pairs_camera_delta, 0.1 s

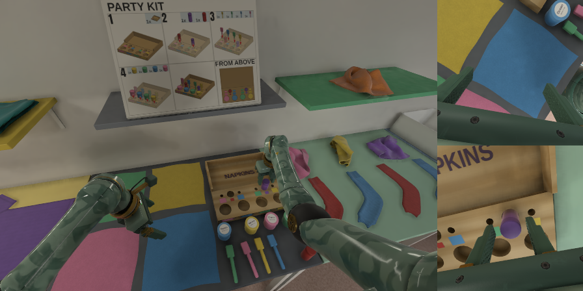R 208 155 769, 0 73 68, 98 -14 15, 48. L -198 229 550, 29 58 76, 53 56 -63, 110. Base. Head -12 42. Camera 709, 0 -74 -67

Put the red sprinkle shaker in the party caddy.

R: position x=+3 y=-17 z=-23 | L: position x=+0 y=+0 z=+0 | base forward=+0 left=+0 turn_left=+0.0
